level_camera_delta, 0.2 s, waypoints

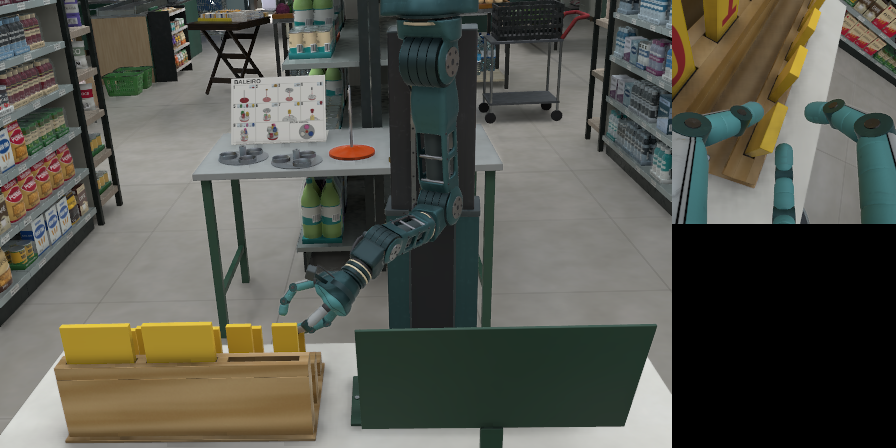R -126 727 1279, -80 60 4, 5 0 100, 44, tips 0 -30 153, 26 15 152, -26 15 152. Base. Camera 1696, -2 37 93, 100 5 0

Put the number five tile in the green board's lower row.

R500510499500500500482t500511500i491495500m510494500 B500500500
